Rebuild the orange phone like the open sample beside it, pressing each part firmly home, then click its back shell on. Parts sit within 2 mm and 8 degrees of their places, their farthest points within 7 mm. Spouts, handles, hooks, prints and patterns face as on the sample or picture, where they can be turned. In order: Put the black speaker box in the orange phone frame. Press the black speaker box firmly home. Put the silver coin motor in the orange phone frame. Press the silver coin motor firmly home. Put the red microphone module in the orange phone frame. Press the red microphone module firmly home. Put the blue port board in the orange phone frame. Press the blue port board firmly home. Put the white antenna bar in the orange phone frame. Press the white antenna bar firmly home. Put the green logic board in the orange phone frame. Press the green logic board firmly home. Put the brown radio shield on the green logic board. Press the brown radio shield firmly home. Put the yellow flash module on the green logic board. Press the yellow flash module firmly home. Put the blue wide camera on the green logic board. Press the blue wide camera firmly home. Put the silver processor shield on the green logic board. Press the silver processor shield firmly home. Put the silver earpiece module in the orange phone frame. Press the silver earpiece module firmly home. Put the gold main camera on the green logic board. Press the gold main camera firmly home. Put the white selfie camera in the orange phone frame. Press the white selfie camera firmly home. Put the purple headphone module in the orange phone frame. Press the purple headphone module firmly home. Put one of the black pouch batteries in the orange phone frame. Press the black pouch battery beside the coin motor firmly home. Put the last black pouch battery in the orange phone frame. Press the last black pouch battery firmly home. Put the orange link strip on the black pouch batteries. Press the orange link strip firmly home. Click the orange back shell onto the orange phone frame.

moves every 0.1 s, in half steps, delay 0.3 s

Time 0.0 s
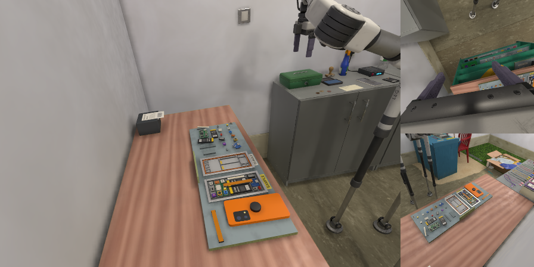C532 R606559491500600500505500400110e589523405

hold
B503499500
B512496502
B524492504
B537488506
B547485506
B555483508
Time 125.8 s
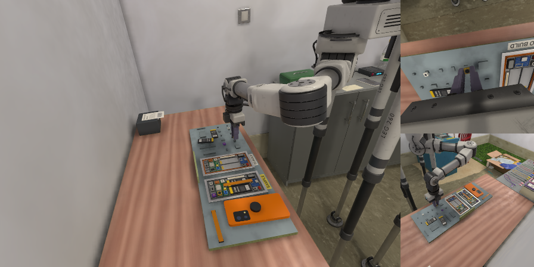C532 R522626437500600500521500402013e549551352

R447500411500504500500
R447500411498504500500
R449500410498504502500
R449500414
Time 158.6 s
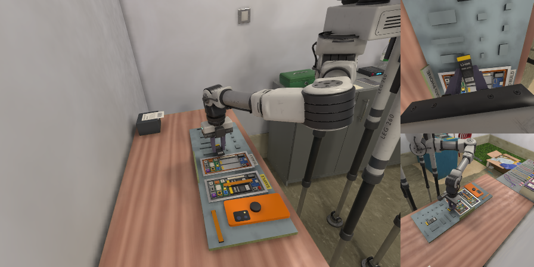C532 R503626415500600500595500532027e559551345

R523500460500416498500
R519498463500422500500
R517500467500430500500
R514500472500440500500
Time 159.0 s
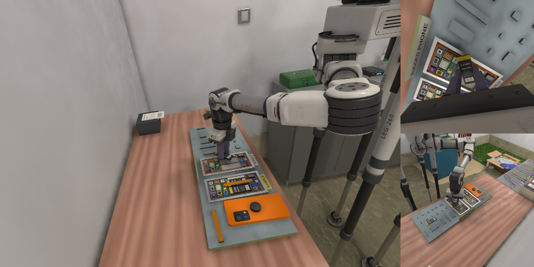C532 R508626407500600500557500582027e568551340

R511502478500454500500
R508502485500466500500
R507506491500478500500
R503508493500488500500
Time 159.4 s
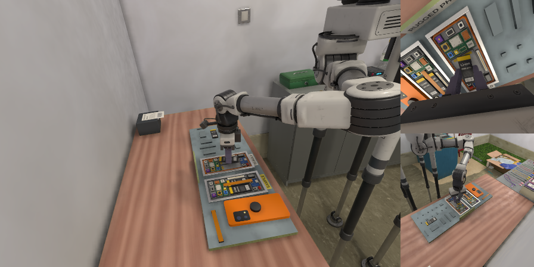C532 R511626400500600500510500600027e575550337

R501510496500494500500
R500506498
R500504500
hold
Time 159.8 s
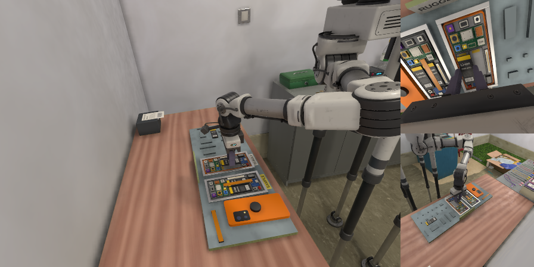C532 R513627398500600500492500600027e578551336

hold
hold
hold
R498504500500496500500
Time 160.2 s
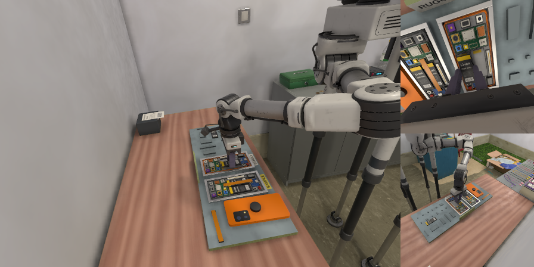C532 R513628397500600500491500600027e578551336

R498508498498494500500
R498510498498494500500
R500510500500498500500
R500510502
R500508500500500500510
R500504500500500500505
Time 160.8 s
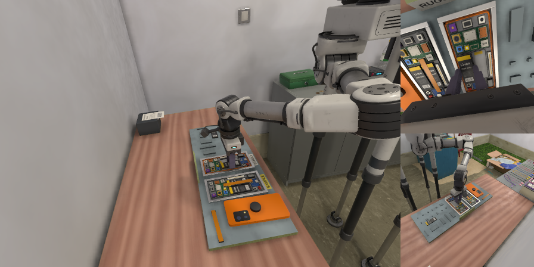C532 R512629397500600500488500599027e577552337

hold
hold
hold
hold
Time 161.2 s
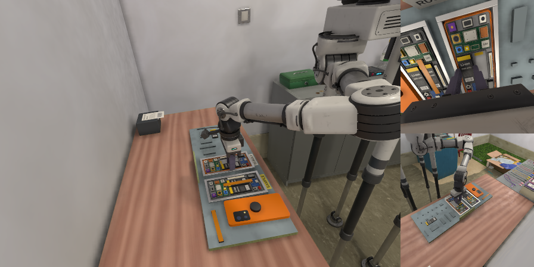C532 R512631397500600500487500599027e577553337

hold
hold
hold
hold
hold
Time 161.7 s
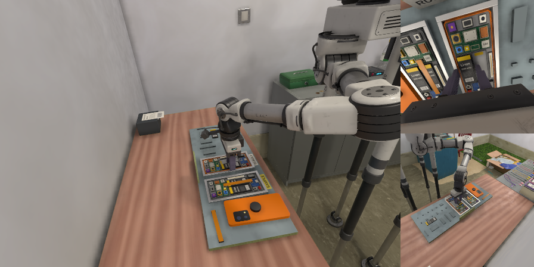C532 R512631397500600500487500599033e577553337

R500494500
R500488500
R500488500
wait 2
R500500500500500500468
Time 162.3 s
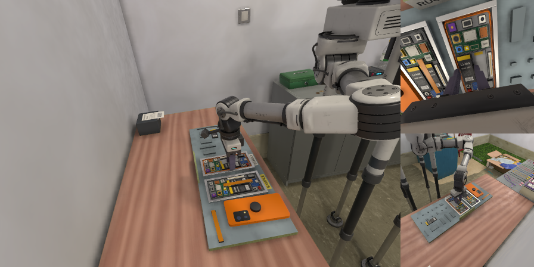C532 R512630397500600500487500599032e577552337

hold
hold
hold
hold
hold
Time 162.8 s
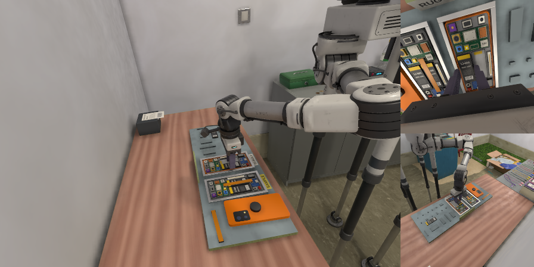C532 R512629397500600500487500599028e577552337

hold
R500506500
R500514500
R500520500
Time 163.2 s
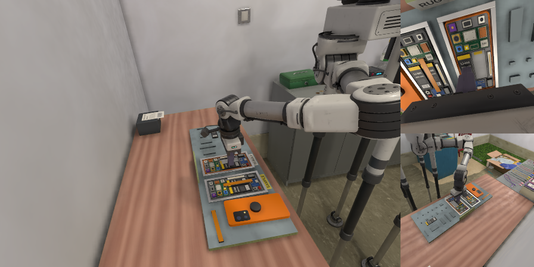C532 R512629397500600500487500599000e577552337

R500524500
R500532500
R500538500
R500540500
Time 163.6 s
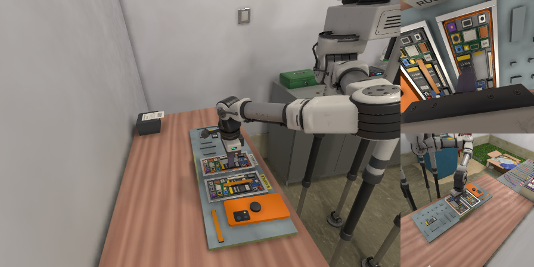C532 R512630397500600500487500599000e577552337

R496504499500500500510
R496504499500500500505
hold
hold
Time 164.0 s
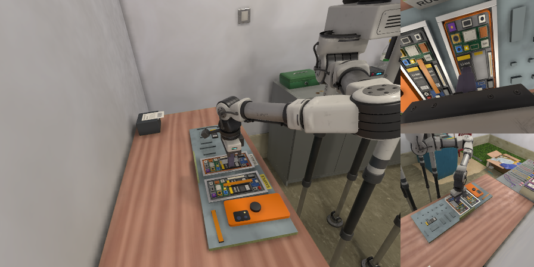C532 R512630397500600500488500599000e577552337

hold
hold
R500502500
R500500500
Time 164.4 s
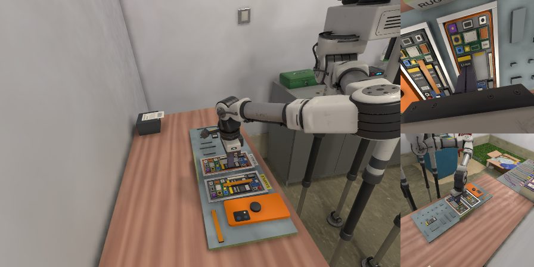C532 R512630397499600500487500599001e577552337

R500498500
R500494500
R500490500500500500540
R500488502500500500540
R500490502500500500540
R497488510500500500540
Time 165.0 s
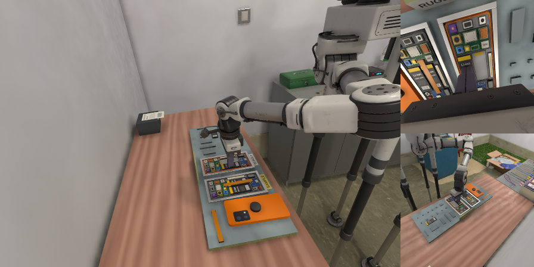C532 R512629397499600500487500599000e577552337

R495486521500500500540
R490486542500500500540
R487492561500500500540
R483496579500500498540
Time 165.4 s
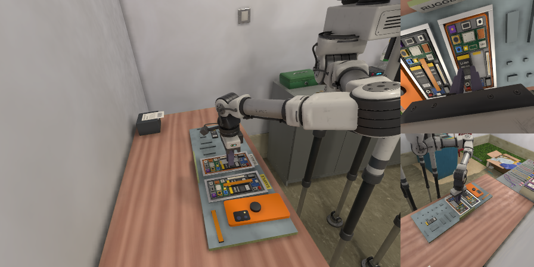C532 R512627398499600500487500599015e577551337

R481500592
R478500598500498500500
R478500600
R478500600
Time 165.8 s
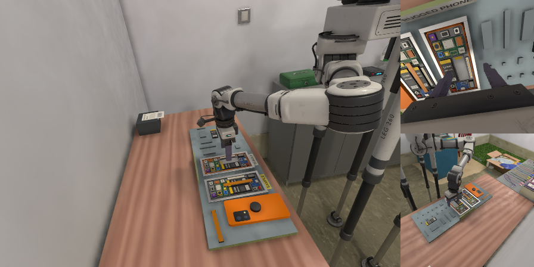C532 R509625412500600500487500599080e567550341

R478500600e420516560
R478500598502500500500
R478500596
R480502588
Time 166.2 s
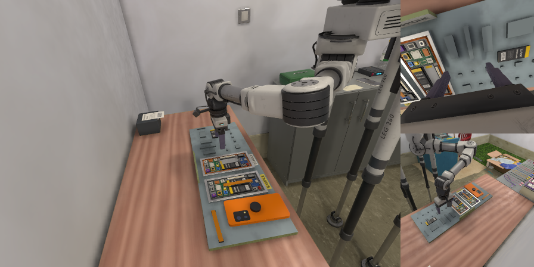C532 R505625432500600499487501599084e549551352

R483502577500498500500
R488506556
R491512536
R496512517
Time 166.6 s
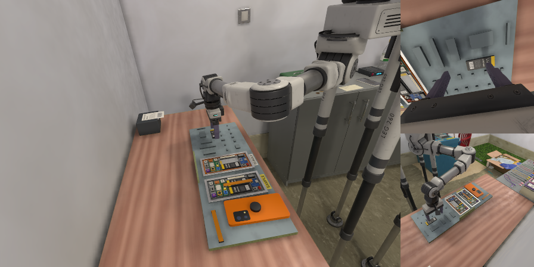C532 R501625451500600500486500599084e534554365

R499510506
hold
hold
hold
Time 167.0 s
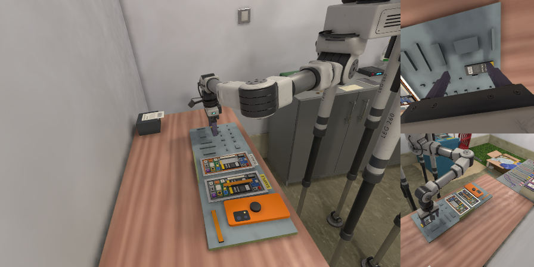C532 R499627458501600500486500599084e529555373

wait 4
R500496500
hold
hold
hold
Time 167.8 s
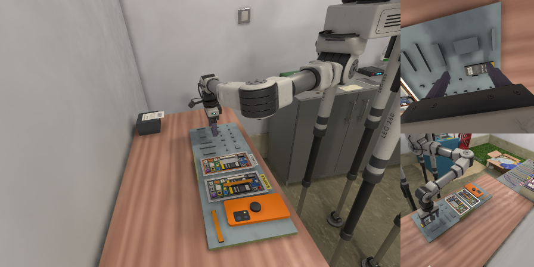C532 R499628458500600500486500599084e529555373

R500488500
R498474500500500500526
R492446499
R483426496
R473416496
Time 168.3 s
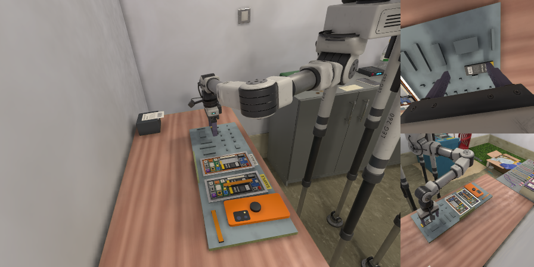C532 R499627458501600500486500599084e529555373

R469424494
R475448498
R486476498
R496494499
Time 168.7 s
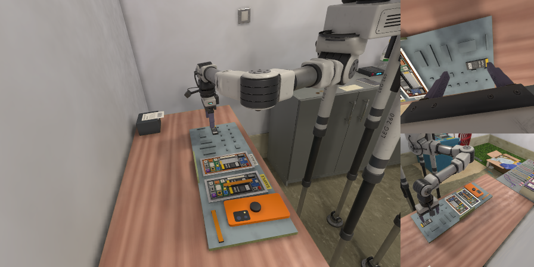C532 R496613457500600500486500599095e529548373

hold
R500500500
hold
hold
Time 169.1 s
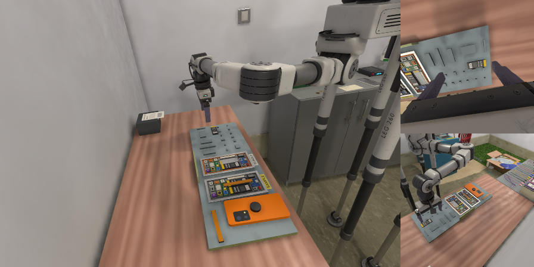C532 R493606457501600500486500599110e529544374

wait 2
R500502500500500500474
R505506505
R510516513
R520542523
R525568531
R527584532500502502500
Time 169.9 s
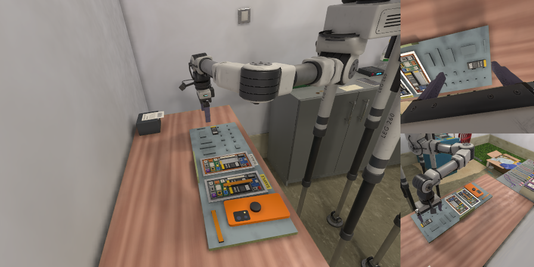C532 R493607457500600500486500599100e529545374

R527586530e486550518
R519564521
R509538509
R500514502
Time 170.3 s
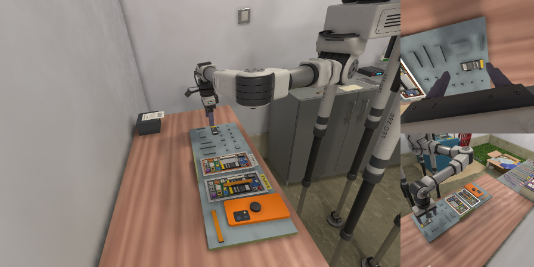C532 R498619462500600500486500599084e527550377

hold
hold
R500500500
hold
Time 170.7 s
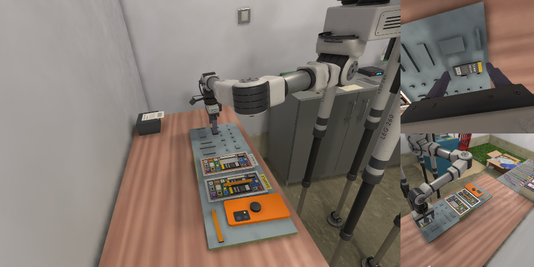C532 R500628465500600500486500599084e525556379

hold
R502506500500502500500
R502512500500506500500
R502514500
R500512500
R500510500
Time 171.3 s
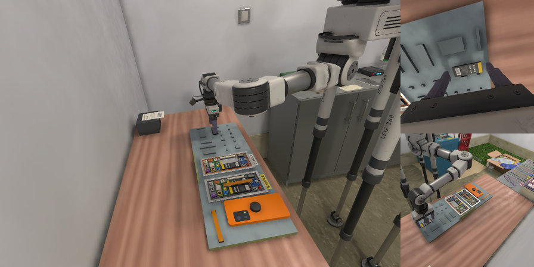C532 R500629465500600500487500599084e525556379

R500508500
R500506500
hold
hold
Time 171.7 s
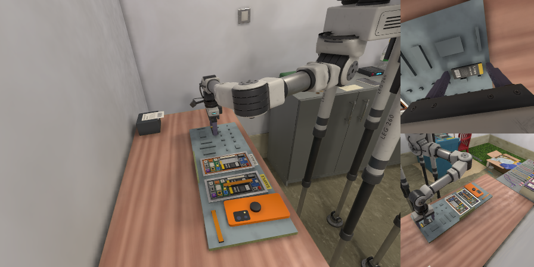C532 R500631465500600500489500599084e525557379

R500500500500500500483
hold
hold
hold
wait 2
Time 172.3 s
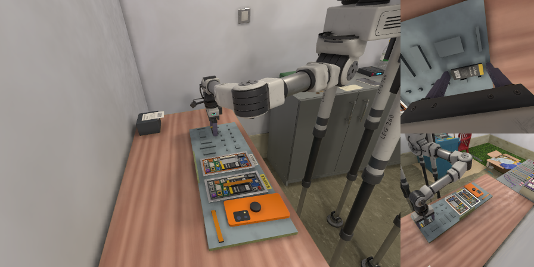C532 R500632465500600500489500599084e525558379

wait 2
R500494500
R500488500
R500478498
R499472496500498500500
R502474488500492500500
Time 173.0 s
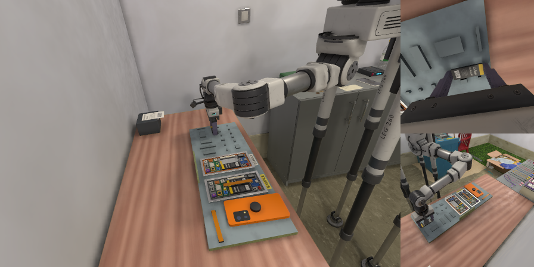C532 R500632465500600500489500599071e525557379

R505482477500482498500
R508492456500468498500
R513498437500454500500
R517500419500440500500
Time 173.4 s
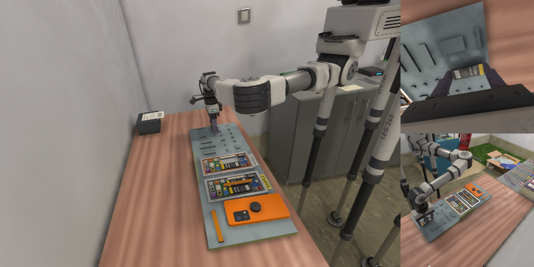C532 R500627464499600500487500599071e526555378

R519500408500432500500
R520500402500428498500
R520500400498428498500
R518500400498428498500e577500430
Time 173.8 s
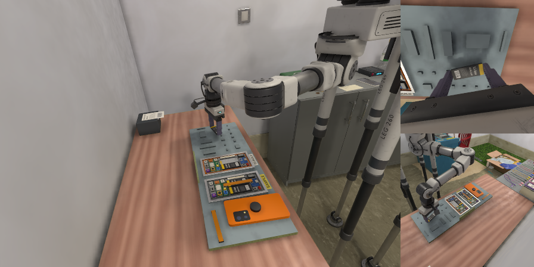C532 R503626452500600500458500591071e533553367

R520500402500428500500
R520502402500428500500
R518502404500428500500
R518500413498436500500
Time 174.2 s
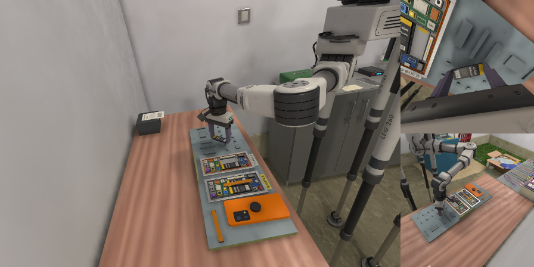C532 R506626432500600500419500558071e547552353

R515500425498446500500
R510506446500460498500
R507510465500474498500
R504510483500486500500
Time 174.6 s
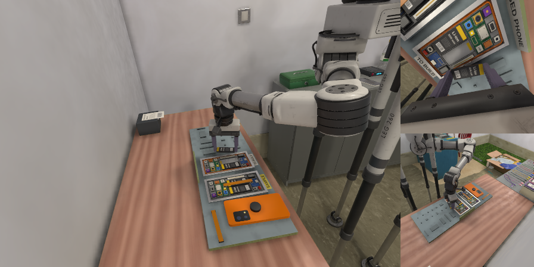C532 R510626413500600500401500512071e565552342

R501506494
R500504500
hold
hold
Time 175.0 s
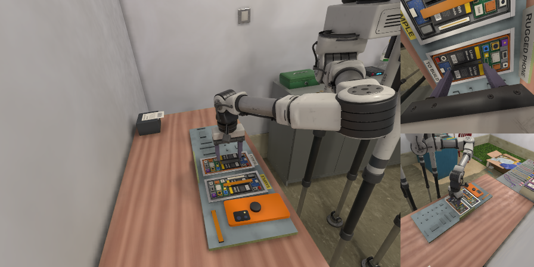C532 R512627405500600500400500491071e572552338

hold
hold
R498504500500496500500
R498510498500494500500
R498512498
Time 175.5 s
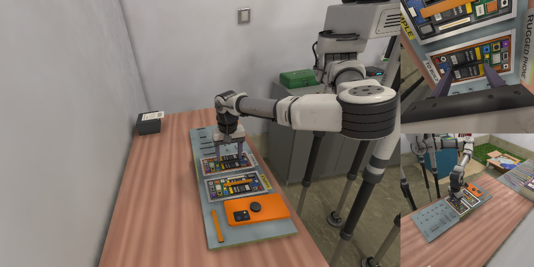C532 R512628405500600500400500490071e572552338

R500512500
R500510500
R500508500500500500510
R500504500500500500505
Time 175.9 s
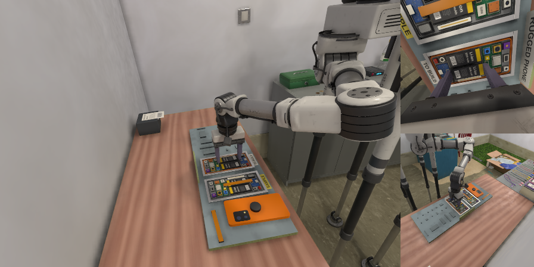C532 R511630404500600500401500488071e572553338

hold
hold
hold
hold
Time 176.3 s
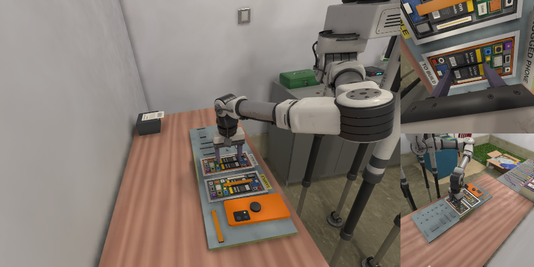C532 R511631404500600500401500488076e572554339

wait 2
R500492500
R500486500
R498488502
R499494504
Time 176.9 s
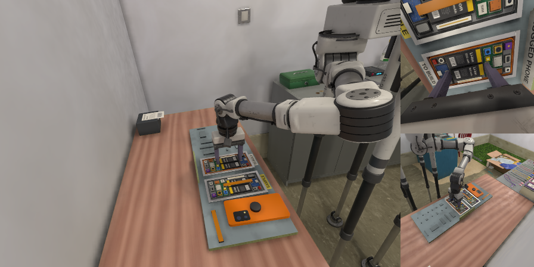C532 R511631404500600500401500488076e571554339

R499498504
hold
hold
R500500500500500500460
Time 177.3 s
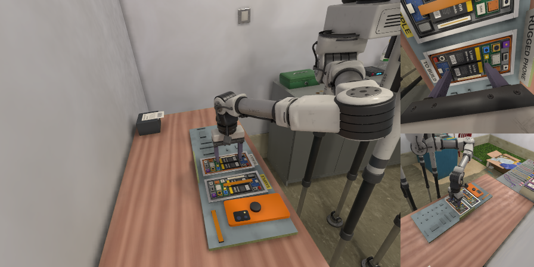C532 R511629405500600500401500488076e571553339

R500500500500500500460
R500500500500500500460
hold
R500500500500500500460
R500500500500500500460
R500500500500500500460
R500500500500500500469
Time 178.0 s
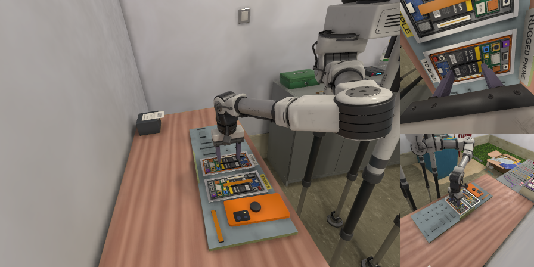C532 R511629405500600500401500488056e571553339

hold
hold
R500504500
R500510500
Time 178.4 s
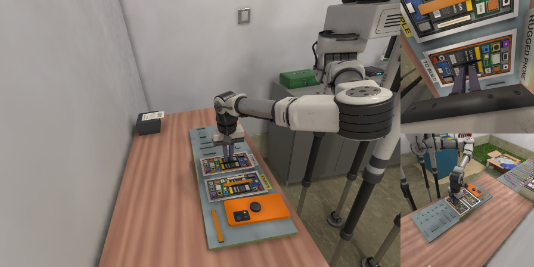C532 R511629405500600500401500488002e571553339

R500518500
R500522500
R500528500
R500536500
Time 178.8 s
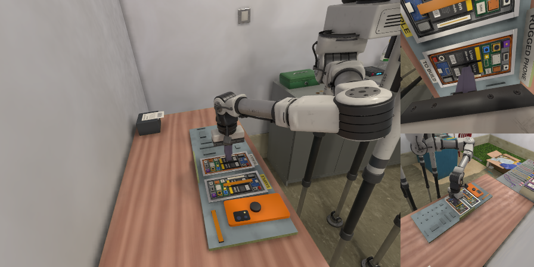C532 R511629405500600500401500488000e571553339

R500538500
R500540500
R496504499500500500510
R496504499500500500505
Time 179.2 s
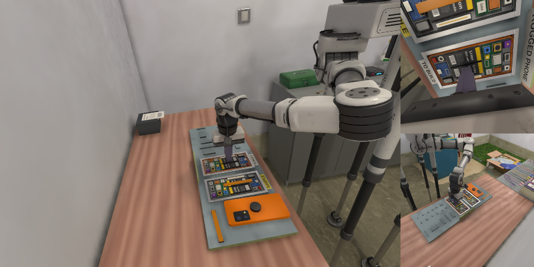C532 R511630405499600500401499488000e571554339

hold
hold
hold
R502504502
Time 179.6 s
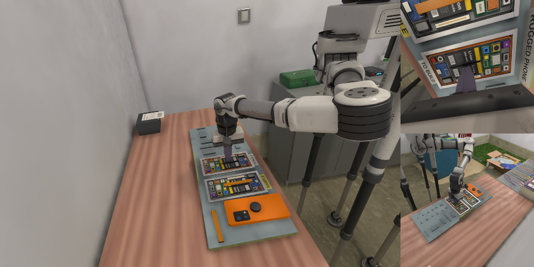C532 R511630405500600500401500488000e571554339

R498502500
R498500500
R498496500
R498492500500500500524
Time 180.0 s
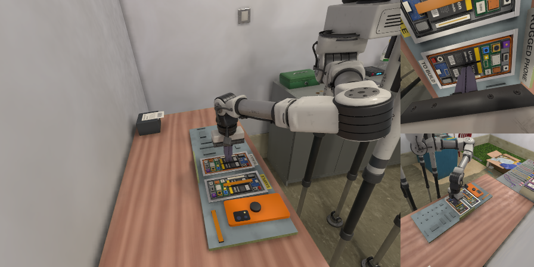C532 R511630405500600500401500488000e571554339

R500490498
R499490496
R499486490
R495484479
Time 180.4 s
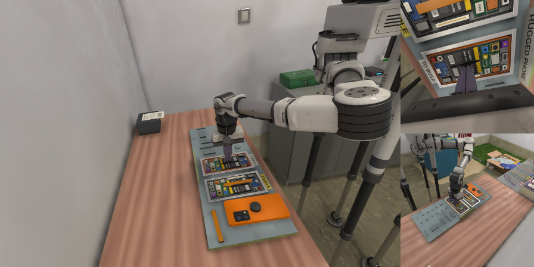C532 R511629405500600500401500488000e571553339

R490486461
R488492443
R485498423
R481500412500498500500
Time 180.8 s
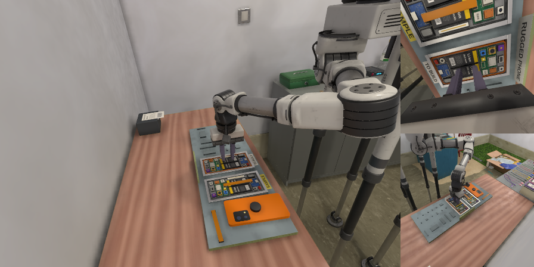C532 R510626402500600500401500488024e572551338

R480500402e537506491
R479500400
R479500398
R477500398
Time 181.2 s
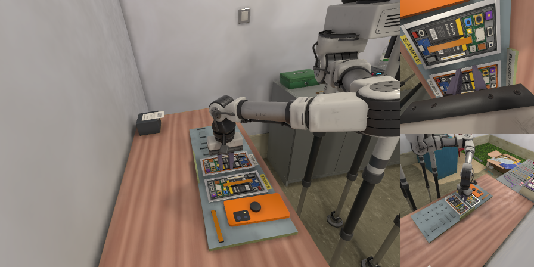C532 R506626386500600500401500487024e579550336

R479502398500498500500
R480502402
R480500402
R481500408
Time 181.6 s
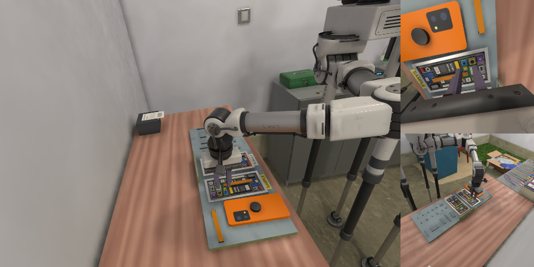C532 R502626366500600500401500487024e586551334

R482502420
R487504435
R491508455498498500500
R494512473
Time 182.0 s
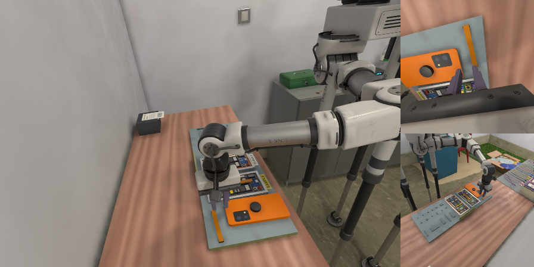C532 R497626346500600501401500486024e587552334

R496512488
R497508496
hold
R500502500
